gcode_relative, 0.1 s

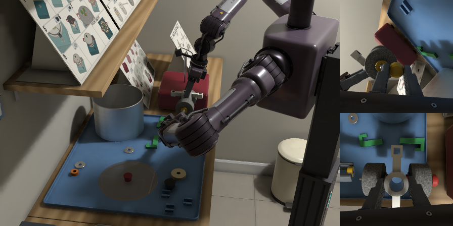R 455 -2 196, 23 20 -95, 46 -88 -7, 41. L 423 119 137, 35 -88 -33, 59 48 -65, 24. Base. Camera -269 1296 1008, 45 -72 -52, -85 -53 1

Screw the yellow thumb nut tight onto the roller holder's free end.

T1 G91 G1 X0.0 Y0.0 Z0.0 A0.0 B0.0 C0.0 S31.5
T2 G91 G1 X-2.9 Y2.5 Z2.8 A-4.5 B5.8 C1.8 S0.0
